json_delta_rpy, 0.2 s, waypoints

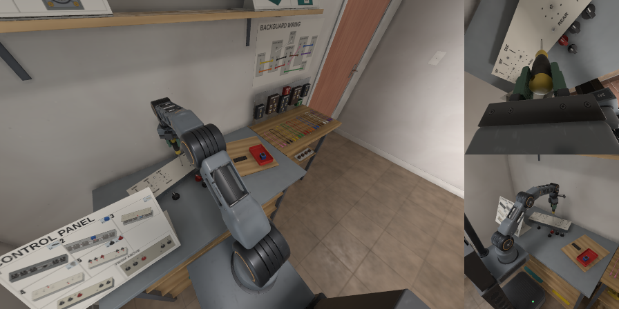R 649 43 253, 2 0 -100, -45 -89 -1, 32. Base. Camera 8 122 750, 59 -39 -71, -54 -84 0

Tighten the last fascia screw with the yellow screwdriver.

{"arm": {"position": {"x": 1.7, "y": 19.3, "z": 0.9}, "rotation": {"roll": -0.7, "pitch": 0.0, "yaw": 26.5}, "grip": 0.24}}
